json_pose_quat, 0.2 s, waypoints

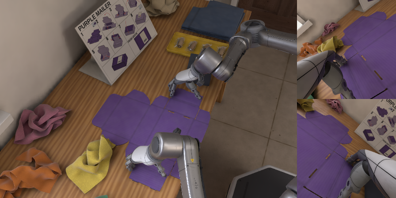R 587 -81 808, -20 1 -98, 98 -1 -20, 104, tips 9 -10 133, 25 113 135, 7 114 135, -11 113 131. L 589 291 808, -20 0 -98, -98 0 20, 104, tips 9 10 133, 25 -112 135, 7 -113 135, -11 -113 131. Base. Camera 364 771 1832, 27 -58 -77, -91 -41 -1
{"right": {"position": [0.587, -0.081, 0.808], "rotation": [0.073, -0.707, -0.700, 0.068], "gripper": 0.104, "thumb": [0.009, -0.010, 0.133], "index": [0.025, 0.113, 0.135], "middle": [0.007, 0.114, 0.135], "ring": [-0.011, 0.113, 0.131]}, "left": {"position": [0.589, 0.291, 0.808], "rotation": [0.070, 0.702, -0.705, -0.071], "gripper": 0.104, "thumb": [0.009, 0.010, 0.133], "index": [0.025, -0.112, 0.135], "middle": [0.007, -0.113, 0.135], "ring": [-0.011, -0.113, 0.131]}, "base": [0.000, 0.000, 0.000]}

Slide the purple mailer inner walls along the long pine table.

{"right": {"position": [0.566, -0.087, 0.807], "rotation": [0.074, -0.705, -0.701, 0.073], "index": [0.025, 0.112, 0.135], "middle": [0.007, 0.111, 0.136]}, "left": {"position": [0.568, 0.286, 0.807], "rotation": [0.074, 0.698, -0.708, -0.076], "middle": [0.007, -0.110, 0.135]}}
